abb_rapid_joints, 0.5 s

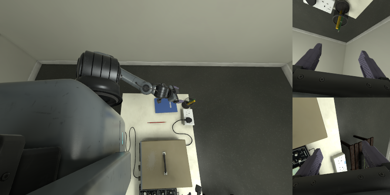R joints -15 -6 0 122 22 -76 66, 431 -260 275, 48 -1 -88, 87 -3 48, 94. L joints -28 44 -15 128 15 -53 41, 413 324 303, 73 12 -67, -17 98 -1, 89. Torso joints 663. Base. Camera 164 56 990, 3 36 -93, 100 -7 0
T_ROB_R: MoveAbsJ [-15.3,-6.1,0.1,121.6,21.7,-76.1,66.0], vmax, fine, tool0;
T_ROB_R: g_MoveTo 94.0;
T_ROB_L: MoveAbsJ [-27.7,43.7,-14.6,128.0,15.0,-52.8,41.0], vmax, fine, tool0;
T_ROB_L: g_MoveTo 89.4;
Set_torso [663.2];
Set_base [0.0,0.0,0.0];

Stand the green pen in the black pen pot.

T_ROB_R: MoveAbsJ [-15.4,-6.0,0.1,121.6,21.8,-76.0,66.1], vmax, fine, tool0;
T_ROB_L: MoveAbsJ [-28.5,44.0,-14.5,129.0,16.1,-53.2,40.4], vmax, fine, tool0;
T_ROB_L: g_MoveTo 94.0;
Set_base [0.0,-0.1,0.0];
